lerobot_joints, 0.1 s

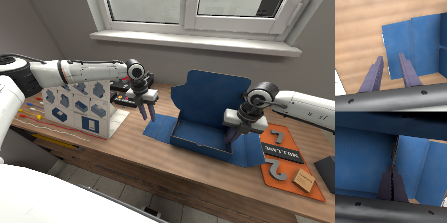R joints 89 33 -98 93 -92 81 -119, 488 -147 814, 1 0 -100, -2 -100 0, 2. L joints 92 49 -101 93 95 -76 42, 493 241 825, 0 -11 -99, -2 -99 11, 37. Torso joints 305. Base. Camera 146 26 1276, 67 22 -71, 32 -95 0
{"right_j1.pos": 88.5, "right_j2.pos": 33.1, "right_j3.pos": -98.2, "right_j4.pos": 92.7, "right_j5.pos": -92.0, "right_j6.pos": 80.7, "right_j7.pos": -119.2, "right_grip.pos": 1, "left_j1.pos": 91.8, "left_j2.pos": 48.8, "left_j3.pos": -101.1, "left_j4.pos": 93.3, "left_j5.pos": 95.4, "left_j6.pos": -75.9, "left_j7.pos": 42.4, "left_grip.pos": 29, "t1.pos": 304.8, "forward.pos": 0.0, "left.pos": 0.0, "turn_left.pos": 0.0}

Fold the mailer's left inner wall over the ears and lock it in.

{"right_j1.pos": 87.9, "right_j2.pos": 33.0, "right_j3.pos": -98.6, "right_j4.pos": 92.1, "right_j5.pos": -92.1, "right_j6.pos": 80.3, "right_j7.pos": -119.5, "right_grip.pos": 0, "left_j1.pos": 91.7, "left_j2.pos": 48.7, "left_j3.pos": -101.1, "left_j4.pos": 93.2, "left_j5.pos": 95.4, "left_j6.pos": -75.9, "left_j7.pos": 42.3, "left_grip.pos": 29, "t1.pos": 304.4, "forward.pos": 0.0, "left.pos": 0.1, "turn_left.pos": 0.0}
